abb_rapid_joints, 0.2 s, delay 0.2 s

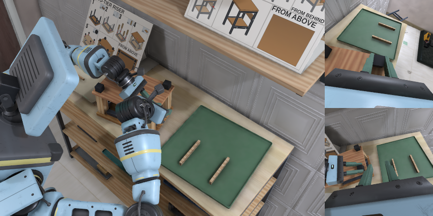R joints 127 46 -64 115 68 -81 -133, 583 -161 289, 72 27 -64, 35 -94 -1, 36. L joints 120 26 -76 96 -100 55 12, 600 -35 176, 38 -65 -66, -87 -50 -1, 28. Torso joints 320. Base. Camera 157 -818 1158, 36 56 -74, 85 -53 1
T_ROB_R: MoveAbsJ [127.2,45.9,-64.0,114.8,68.2,-81.2,-132.7], vmax, fine, tool0;
T_ROB_R: g_MoveTo 35.8;
T_ROB_L: MoveAbsJ [120.3,25.8,-76.4,96.0,-100.3,54.8,11.5], vmax, fine, tool0;
T_ROB_L: g_MoveTo 28.2;
Set_torso [320.4];
Set_base [0.0,0.0,0.0];

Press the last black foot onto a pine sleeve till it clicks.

T_ROB_R: MoveAbsJ [127.1,45.8,-64.1,114.3,68.2,-81.0,-133.0], vmax, fine, tool0;
T_ROB_L: MoveAbsJ [118.6,25.4,-77.5,95.4,-101.2,54.0,11.0], vmax, fine, tool0;
T_ROB_L: g_MoveTo 0.0;
Set_base [0.1,0.1,0.0];
